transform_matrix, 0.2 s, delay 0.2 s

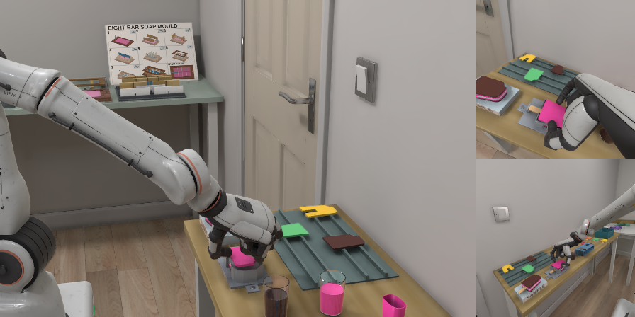R 513 13 915, 2 34 -94, 100 1 2, 30, tips 23 31 157, 23 101 158, 10 64 89, -14 61 80, -31 60 73. Base. Camera 247 -1126 1538, 21 92 -33, 98 -22 0
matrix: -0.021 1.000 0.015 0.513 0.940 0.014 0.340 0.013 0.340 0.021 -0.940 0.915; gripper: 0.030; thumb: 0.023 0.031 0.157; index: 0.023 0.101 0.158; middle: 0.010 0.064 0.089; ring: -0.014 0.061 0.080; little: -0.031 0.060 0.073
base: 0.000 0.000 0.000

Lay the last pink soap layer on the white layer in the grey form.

matrix: -0.020 1.000 0.014 0.514 0.930 0.014 0.367 0.012 0.366 0.020 -0.930 0.907; gripper: 0.015; thumb: 0.023 0.036 0.155; index: 0.024 0.095 0.156; ring: -0.014 0.060 0.080; little: -0.031 0.059 0.074
